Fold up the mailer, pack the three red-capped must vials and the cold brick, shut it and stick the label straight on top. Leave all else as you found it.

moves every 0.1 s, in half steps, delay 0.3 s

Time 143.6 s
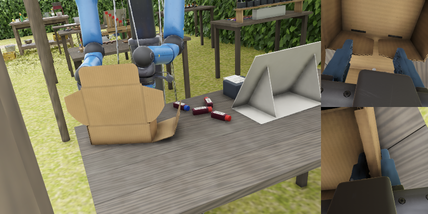C523 R423629508504600494401505509022e412565590 L479615502500600499513501599068e508564576

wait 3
R484520500
R484518500
R484520500
R484524500
hold
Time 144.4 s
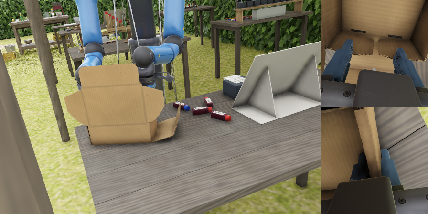C523 R423629508504600494401505509022e412565591 L479615502500600499513501599068e508564576

hold
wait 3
R492512499
R498504498499500510518
R500502498
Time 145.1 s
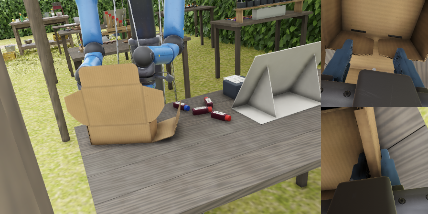C523 R423629508504600494401505509022e412565590 L479615502500600499513501599068e508564576

hold
hold
hold
hold
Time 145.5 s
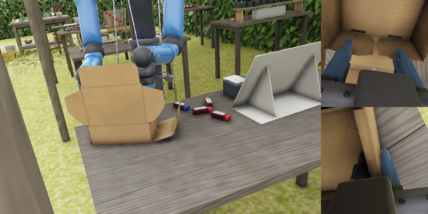C523 R423629508503600494400503509022e413565591 L479615502501600499513501599068e508564576

R498504498
R500512498502500502500
R500520500504500500490
R498518498
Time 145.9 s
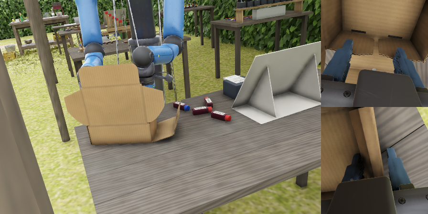C523 R423629508500600493400501509040e413565591 L479615502500600499513501599068e508564576

R496510498502500500467
R492502499
R488500501
R490500501498500502500
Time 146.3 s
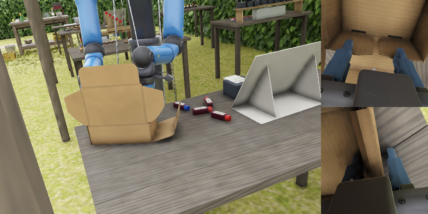C523 R423632508500600495400501509036e413564589 L479615502500600499513501599068e508564576

R492496499
R494496497496500502500
hold
hold
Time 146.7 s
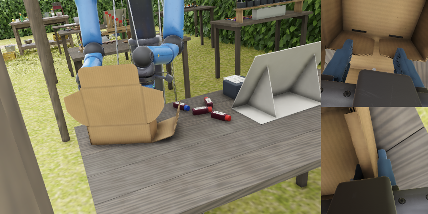C523 R422632508500600495400501509013e413565590 L479615502500600499513501599068e508564576

R498500496492498499500
R497500494486498500500
R497496490472500501509
R498490484457500503500
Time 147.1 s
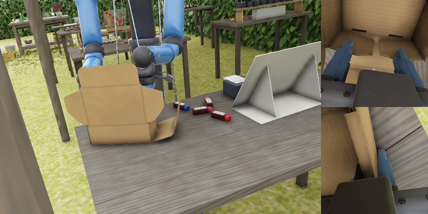C523 R422632509499600495400500510013e413565591 L479615502500600499513501599068e508564576

R498490484451498503500
R497492488456496501500
R499506492470498501500
R501520494484498500500
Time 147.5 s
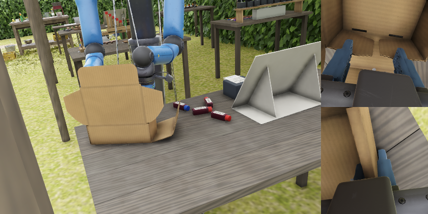C523 R421631506497597475401499510015e412567602 L479615502500600499513501599068e508564576

R502530498
R502540500
R500544500
hold
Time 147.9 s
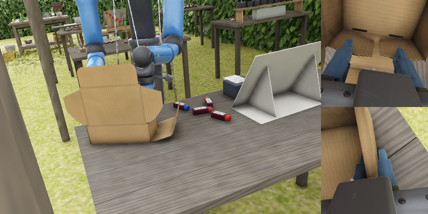C523 R421631505496591460401500510014e411567606 L479615502500600498514502599068e508564576

hold
R500520500494498499490 L496510500
R500502500 L492508499
R500498498 L488508501
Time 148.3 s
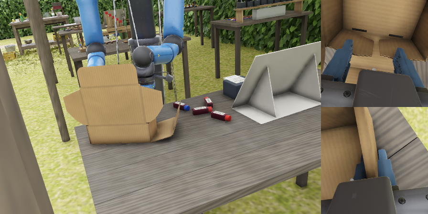C523 R421631505496592460401500510014e411567606 L479615502500600499513501599068e508564576

L490500501502498502509
L508464499504492504500
L533426495505480509500
L559420490498466518500
